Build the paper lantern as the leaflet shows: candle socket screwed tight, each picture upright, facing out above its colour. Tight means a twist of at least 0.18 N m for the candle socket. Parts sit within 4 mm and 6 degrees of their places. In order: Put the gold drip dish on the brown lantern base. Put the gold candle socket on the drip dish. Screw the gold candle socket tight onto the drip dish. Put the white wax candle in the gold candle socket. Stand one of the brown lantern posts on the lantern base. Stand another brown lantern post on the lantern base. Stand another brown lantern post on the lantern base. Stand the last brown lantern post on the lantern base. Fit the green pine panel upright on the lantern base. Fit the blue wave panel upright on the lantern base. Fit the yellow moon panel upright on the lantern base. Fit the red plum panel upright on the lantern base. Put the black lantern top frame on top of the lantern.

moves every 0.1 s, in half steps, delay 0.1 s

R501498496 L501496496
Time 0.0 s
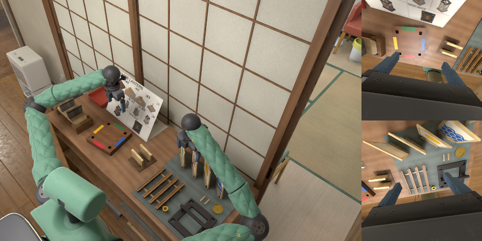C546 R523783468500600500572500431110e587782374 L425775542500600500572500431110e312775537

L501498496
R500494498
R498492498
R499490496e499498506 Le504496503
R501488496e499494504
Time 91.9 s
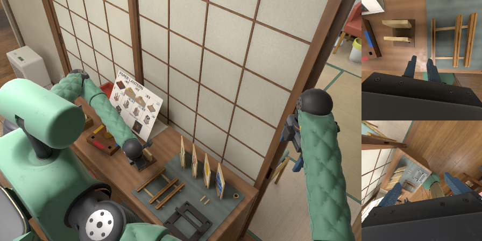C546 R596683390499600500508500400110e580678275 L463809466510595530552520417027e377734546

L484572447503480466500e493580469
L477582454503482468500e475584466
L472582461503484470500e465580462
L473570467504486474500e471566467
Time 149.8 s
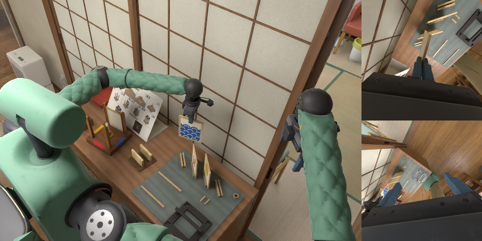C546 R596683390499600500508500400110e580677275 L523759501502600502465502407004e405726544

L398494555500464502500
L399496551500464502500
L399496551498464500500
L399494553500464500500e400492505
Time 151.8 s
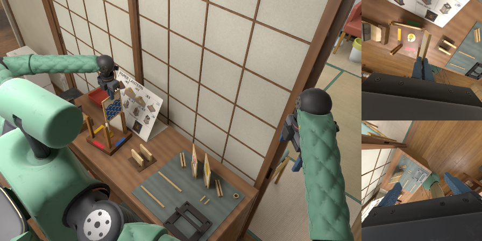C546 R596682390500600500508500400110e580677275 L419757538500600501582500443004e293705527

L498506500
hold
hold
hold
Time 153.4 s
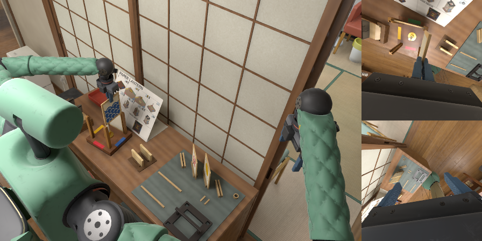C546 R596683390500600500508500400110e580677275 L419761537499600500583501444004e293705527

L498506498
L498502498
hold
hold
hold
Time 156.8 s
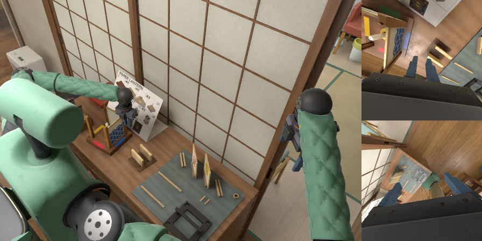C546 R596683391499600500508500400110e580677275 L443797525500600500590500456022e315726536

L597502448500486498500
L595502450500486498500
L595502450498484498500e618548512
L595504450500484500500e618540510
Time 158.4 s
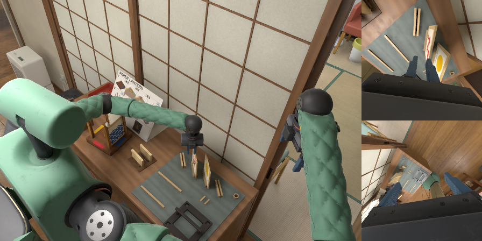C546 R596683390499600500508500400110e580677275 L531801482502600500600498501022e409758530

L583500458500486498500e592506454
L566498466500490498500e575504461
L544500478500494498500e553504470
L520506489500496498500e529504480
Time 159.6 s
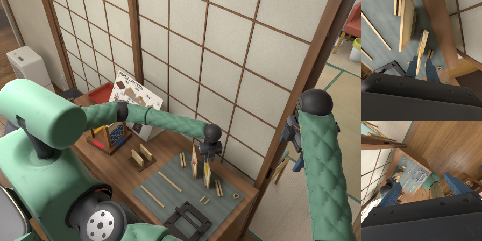C546 R596683390499600500508500400110e580677275 L550803473503600501599497511022e431760519

hold
hold
hold
L498498500
L498500500
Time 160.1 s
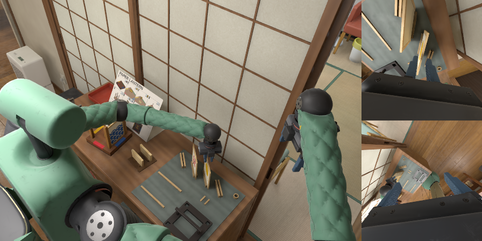C546 R596683390500600500508500400110e580677275 L550803473503600501599497511022e430760519

L498508500
L498518498
L498530498
L498538500
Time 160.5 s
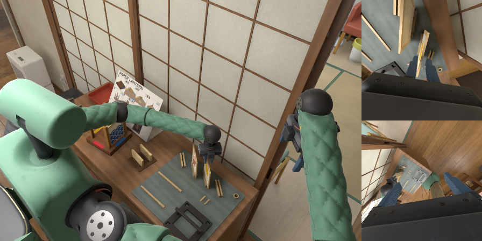C546 R596683390499600500508500400110e580677275 L550807473503600501599497511022e430761518

L498532500
L498520500
hold
hold
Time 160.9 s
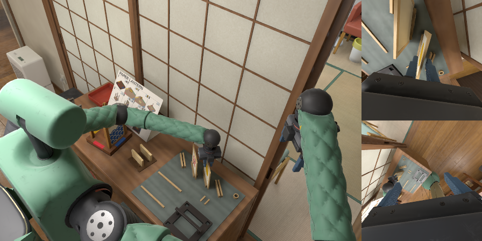C546 R596683390499600500508500400110e580677275 L550814473503600501599497511022e430764517

L498496500498500500478
hold
hold
hold
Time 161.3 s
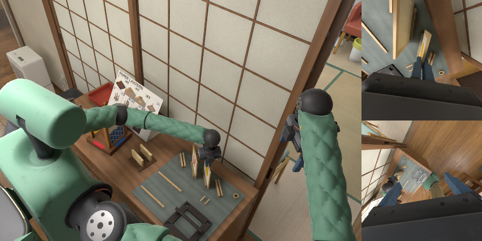C546 R596683390500600500508500400110e580677275 L550814473503600500599497511004e429765516

L496494499
L496482499
L496464499
L491436503500502500500e515472510
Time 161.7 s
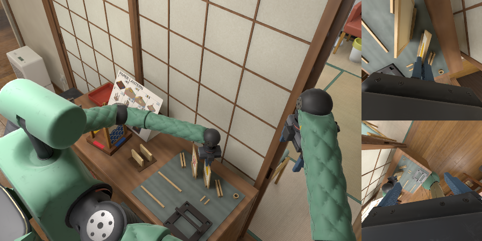C546 R596683390499600500508500400110e580677275 L550811473503600500599497511004e430764517

L485412506502504500500e511460518
L478398509500506500500e509456522
L474394510500508500500
L474390512500510502500e506448525
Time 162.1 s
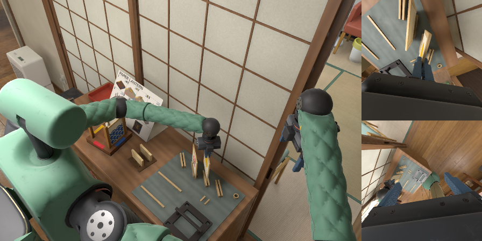C546 R596683390499600500508500400110e580677275 L547792474503600500600497508004e429757521

L472392512500510502500e506418537
L469394515500510500500e499408542
L460396520500512500500e489400545
L447404526500512502500e473408544
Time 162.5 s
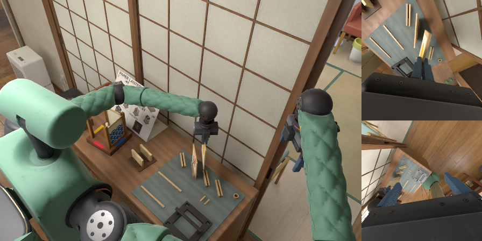C546 R596683390499600500508500400110e580677275 L541770477503600500600497500004e428741530

L434412532500512502500e458404546
L421432538498512502500e439428543
L412448545498512502500e428458535
L403468550500512502500
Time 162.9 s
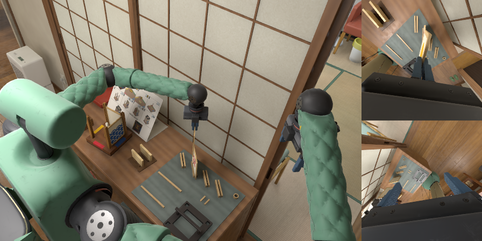C546 R596683390500600500508500400110e580677275 L527753485502600500600498490004e417721541

L401484551500510502500
L399496551500510502500
L399502551500510500500
L401504549500510500500
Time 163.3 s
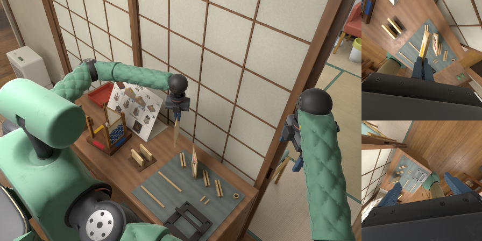C546 R596683390500600500508500400110e580677275 L506750496502600500598498482004e394719547

L401504549500510502500e397492510
L401504551500508502500
L401504551500508502500
L401504549500510500500
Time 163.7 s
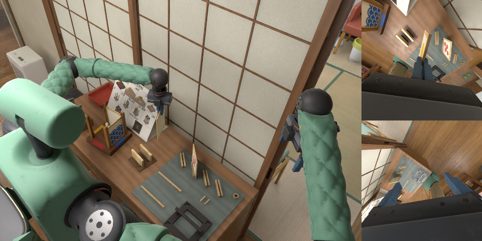C546 R596683390500600500508500400110e580677275 L485752507502600500597498475004e369717550

L399504551500510500500
L399506551500510502500
L399504551500510502500e396484480
L401502551500510500500e394476476
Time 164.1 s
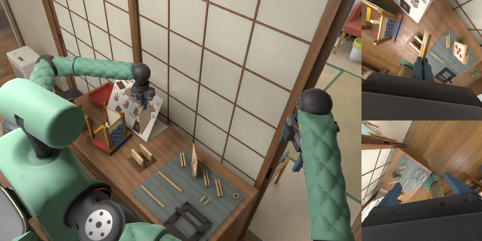C546 R596683390500600500508500400110e580677275 L463753518501600499595499468004e343715547

L401504549500510500500
L399504549502510502500
L399504549502508502500
L401504549500508500500
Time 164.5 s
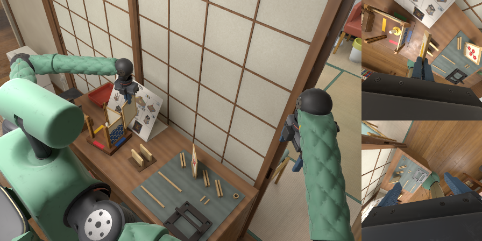C546 R596683390500600500508500400110e580677275 L442755529501600500592499461004e318710540

L401504551500510500500
L403504550500510500500
L403502550500510500500
L402502547500510502500
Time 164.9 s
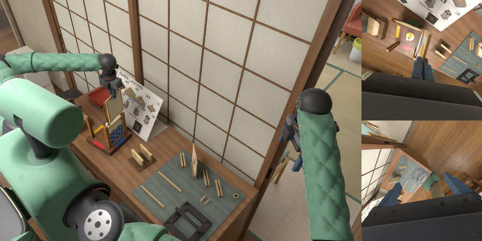C546 R596683390500600500508500400110e580677275 L421756540501600499589499454004e296703529

L401502549502508502500
L406502546502508500500
L410502545500510500500
L428498535500508500500
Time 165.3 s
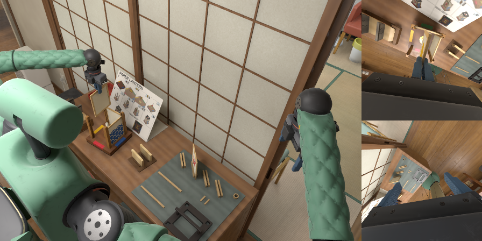C546 R596683391500600500508500400110e580677275 L400757551500600500585499448004e279696516

L443500528
L467508515502502502500
L489512504
L498508500
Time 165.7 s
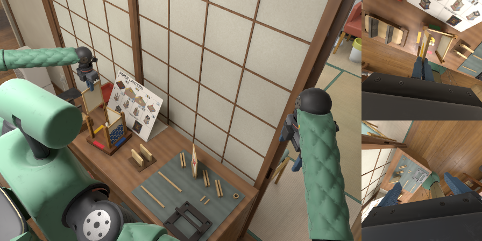C546 R596682390500600500508500400110e580677275 L390759557500600500584500445004e273691510

hold
hold
hold
hold
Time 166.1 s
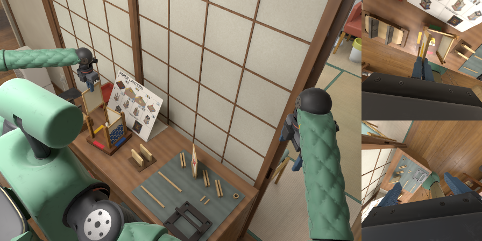C546 R596683391500600500508500400110e580677275 L389760557500600500584500445004e272691510

hold
L503496496
hold
L501498496
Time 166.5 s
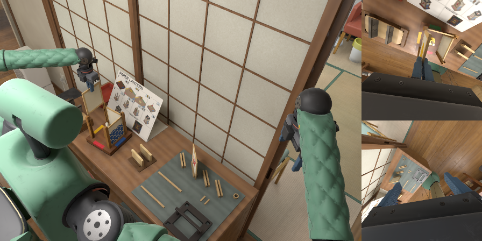C546 R596683391500600500508500400110e580677275 L390759556500600500584500445004e273691510

hold
hold
L496502497498502498500
L496508497
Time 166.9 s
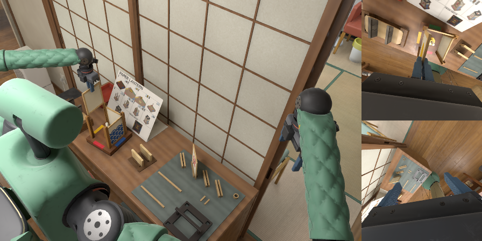C546 R596683391500600500508500400110e580677275 L390760556500600500583500445004e273691510

L496510497
L498510498
L498508498500500502500
hold
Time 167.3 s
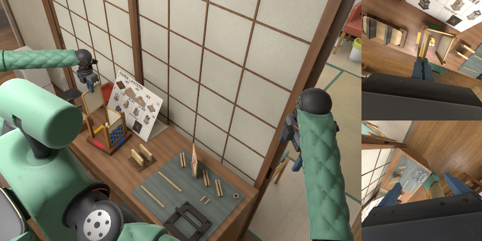C546 R596683390500600500508500400110e580677275 L390761556501600500583499444004e272691509

L498506498
hold
hold
L496498497
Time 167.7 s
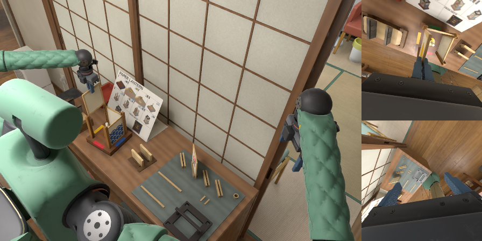C546 R596683390500600500508500400110e580677275 L390762556501600501583500444004e272691509

L496488497
L498482498
L498480498
hold
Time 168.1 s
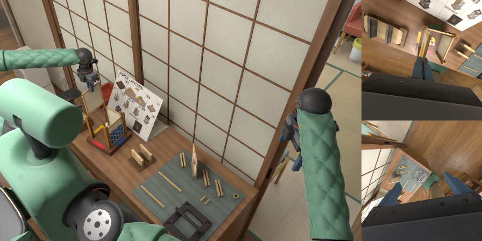C546 R596683391500600500508500400110e580677275 L390760556500600499583500444004e272691510

hold
hold
L500496498
hold
hold
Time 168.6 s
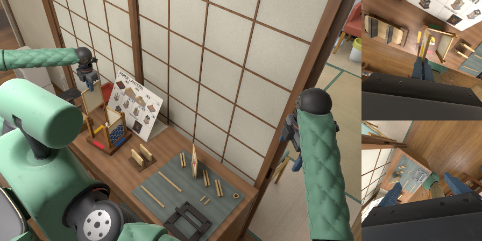C546 R596683390500600500508500400110e580677275 L389759556500600499583500444004e272691509

L498502498
L498506498498500502500
L500508498
L500510498
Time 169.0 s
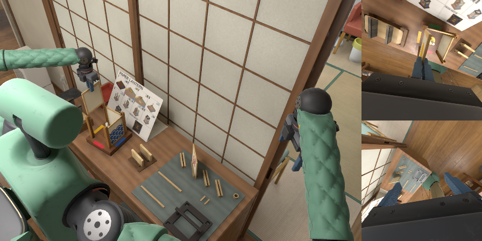C546 R596683391500600500508500400110e580677275 L389760556499600498583500444004e273691510

L500512498
L498510498
hold
hold
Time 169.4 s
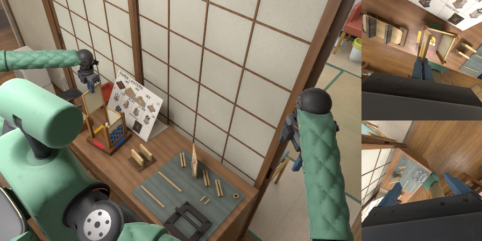C546 R596683391500600500508500400110e580677275 L390763557499600498583500444004e273692510

hold
L500512498
L500530498
L500558498
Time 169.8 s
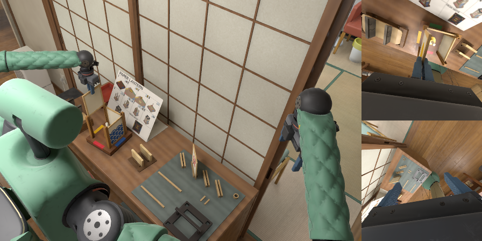C546 R596683390500600500508500400110e580677275 L390765557499600498583500444004e273692510

L498582498
L498592498
L498598498
L499596496
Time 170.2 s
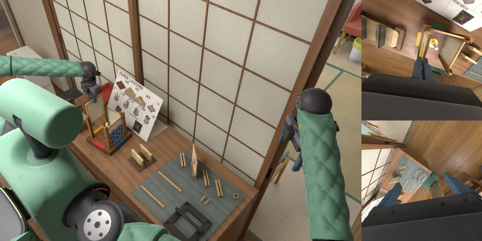C546 R596683391500600500508500400110e580677275 L390783557499600498583500444004e276694513

L499590496502500502500
L499574496
L501556496
L498536498
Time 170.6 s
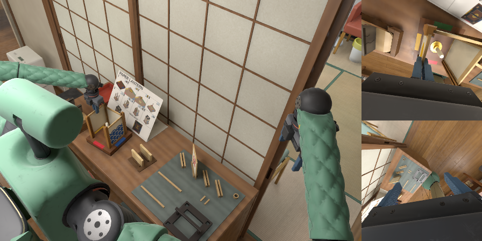C546 R596683391500600500508500400110e580677275 L390802556498600498583501444004e280700516

L498520498
L500506498
hold
hold
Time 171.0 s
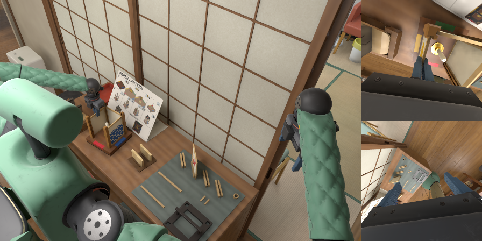C546 R596683391500600500508500400110e580677275 L390807556498600499583501444004e281701517

hold
hold
L498498498500500500515
hold
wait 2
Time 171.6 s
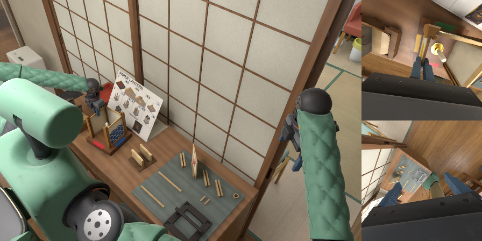C546 R596683391500600500508500400110e580677275 L390807556498600498583501444018e281702518

L500494498
L500482498
L501468496500502500503
L514458490500508500500
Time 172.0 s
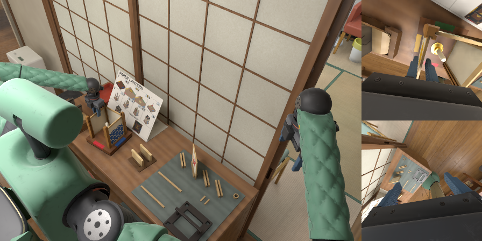C546 R596683391500600500508500400110e580677275 L390805556498600498583501444019e281701517

L529454484500516498500
L548460475500524498500
L566468468500532500500e543526535
L575474463500536500500
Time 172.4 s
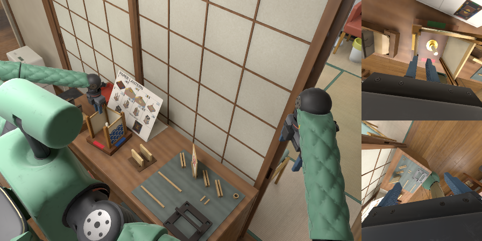C546 R596682390500600500508500400110e580677275 L396797553499600499576500435022e282701518

L576474465500538500500
L573476461500538500500
L573474461500538498500
L575476461500538498500
